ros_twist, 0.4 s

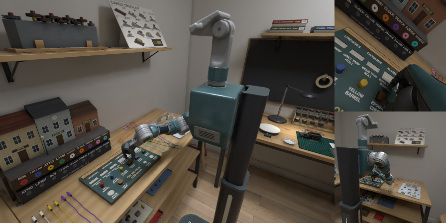R 441 131 60, 0 -1 -100, 100 -1 0, 14, tips 15 27 124, 15 67 126, 7 44 72, -10 40 64, -22 40 58. Base. Camera -118 651 680, 48 -78 -40, -85 -53 2

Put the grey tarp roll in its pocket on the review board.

twist: {linear: {x: 0.001, y: -0.001, z: 0.009}, angular: {x: 0.00, y: 0.00, z: 0.00}}
gripper: {position: 0.014}
thumb: {thumb_x: 0.000, thumb_y: -0.003, thumb_z: 0.000}
index: {index_x: 0.000, index_y: 0.000, index_z: 0.000}
middle: {middle_x: 0.000, middle_y: 0.000, middle_z: 0.006}
ring: {ring_x: 0.000, ring_y: 0.000, ring_z: 0.002}
little: {little_x: 0.002, little_y: 0.000, little_z: 0.003}
cmd_vel: {linear: {x: 0.000, y: 0.000}, angular: {z: 0.000}}
